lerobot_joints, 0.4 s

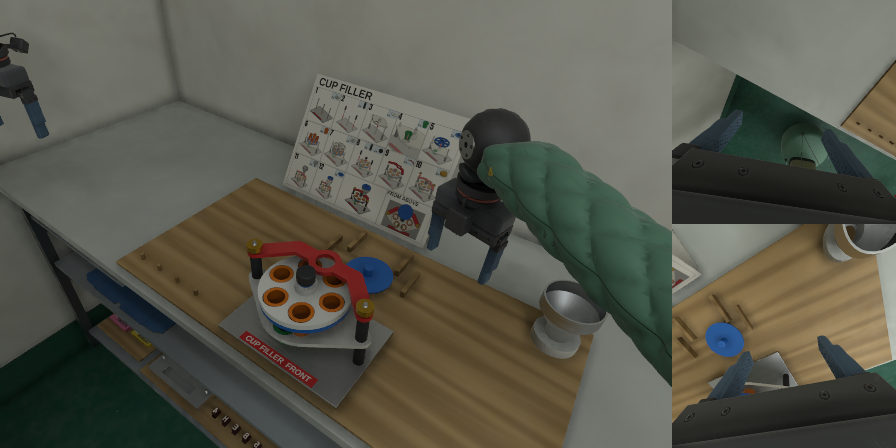R joints 121 68 -116 104 -78 90 63, 720 -486 179, -1 1 -100, -49 -87 0, 90. L joints 114 64 -101 107 103 -97 43, 714 403 238, 0 0 -100, 0 -100 0, 110. Torso joints 526. Base. Camera 167 -450 647, 75 24 -62, 33 -94 4
{"right_j1.pos": 121.0, "right_j2.pos": 68.4, "right_j3.pos": -115.6, "right_j4.pos": 104.4, "right_j5.pos": -78.3, "right_j6.pos": 90.4, "right_j7.pos": 63.1, "right_grip.pos": 82, "left_j1.pos": 114.1, "left_j2.pos": 64.2, "left_j3.pos": -100.7, "left_j4.pos": 107.2, "left_j5.pos": 102.9, "left_j6.pos": -97.2, "left_j7.pos": 42.9, "left_grip.pos": 100, "t1.pos": 525.8, "forward.pos": 0.0, "left.pos": 0.0, "turn_left.pos": 0.0}

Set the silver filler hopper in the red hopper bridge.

{"right_j1.pos": 119.2, "right_j2.pos": 71.2, "right_j3.pos": -115.8, "right_j4.pos": 94.2, "right_j5.pos": -80.8, "right_j6.pos": 91.3, "right_j7.pos": 24.7, "right_grip.pos": 97, "left_j1.pos": 114.1, "left_j2.pos": 64.2, "left_j3.pos": -100.7, "left_j4.pos": 107.2, "left_j5.pos": 102.9, "left_j6.pos": -97.2, "left_j7.pos": 42.8, "left_grip.pos": 100, "t1.pos": 525.6, "forward.pos": 0.0, "left.pos": 0.0, "turn_left.pos": 0.0}
